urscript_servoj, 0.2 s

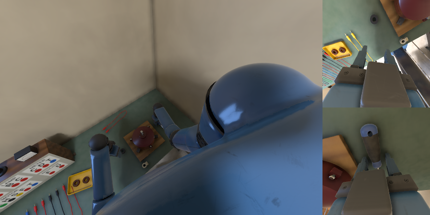R joints 16 13 61 0 -75 -16, 480 -329 13, 0 0 -100, 1 -100 0, 52. L joints -26 1 110 0 -111 -20, 397 63 196, 0 1 -100, -72 -70 0, 52. Torso joints 817. Base. Camera 86 -45 951, 44 -35 -83, -62 -78 0
servoj([0.2774, 0.2312, 1.0715, 0.0032, -1.3038, -0.2846]) # right
rq_move(114) # right
servoj([-0.4513, 0.0151, 1.9268, -0.0053, -1.9439, -0.3511]) # left
rq_move(113) # left
set_torso([0.817])
set_base([0.000, 0.000, 0.0000])

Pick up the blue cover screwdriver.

servoj([0.2773, 0.2320, 1.0701, 0.0032, -1.3031, -0.2820]) # right
rq_move(207) # right
set_base([0.000, 0.000, -0.0001])
